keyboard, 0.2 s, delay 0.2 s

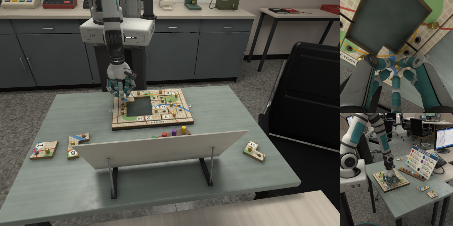R -197 510 789, 2 100 -1, -99 2 12, 30, tips 0 -23 146, 21 -7 146, 14 19 146, -14 18 146, -20 -7 146. Base. Camera 568, 2 62 79, 100 -4 0

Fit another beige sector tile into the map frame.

> a11 r1 s17 q8
